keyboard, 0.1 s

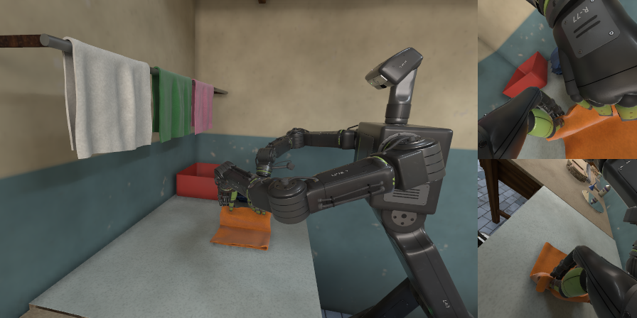R 110 391 872, 5 99 13, -34 14 -93, 1, tips 14 35 125, 21 50 126, 4 52 126, -13 48 122, -28 49 109. L -15 393 902, 2 99 13, -2 13 -99, 1, tips 15 -40 124, 22 -55 127, 3 -56 126, -12 -48 122, -28 -49 109. Base. Camera 487, 1 21 98, 100 -4 0

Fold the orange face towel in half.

R> a1 s2 i1 x1 L> a1 s2 i1 x1
